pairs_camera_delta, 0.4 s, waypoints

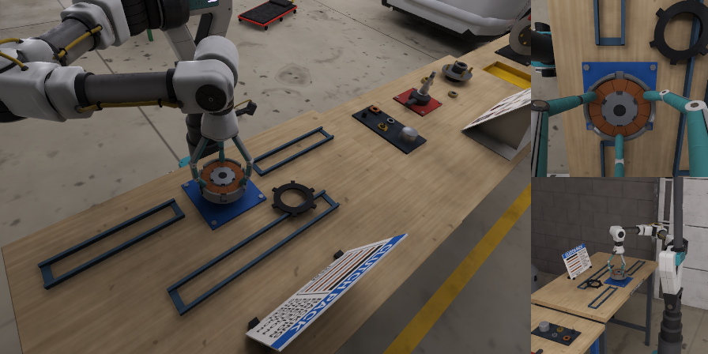R -109 -8 708, -8 65 76, 13 76 -63, 91, tips 0 -51 199, 46 26 200, -46 26 200. Base. Camera 621, 8 -65 -76

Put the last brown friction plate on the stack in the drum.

position x=+0 y=+4 z=+5 grip=-15 thumb thumb_x=+0 thumb_y=+19 thumb_z=-2 index index_x=-27 index_y=-16 index_z=-4 middle middle_x=+27 middle_y=-16 middle_z=-4 | base forward=+0 left=+0 turn_left=+0.0
